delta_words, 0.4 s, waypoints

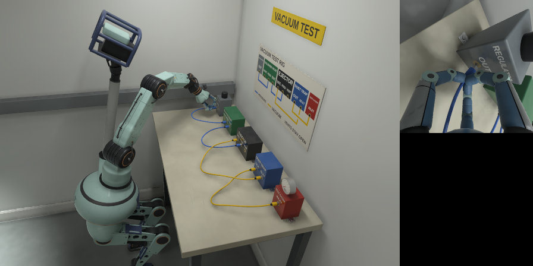R 102 860 1614, 63 77 10, 52 -32 -79, 1, tips 0 -9 133, 4 3 129, -9 8 134. Base. Camera 911, 1 55 84, 100 -2 0

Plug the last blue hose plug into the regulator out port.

R right 17 down 1 away 4 tipaway 0 close 1t500512492i491494493m514489487 B500499500
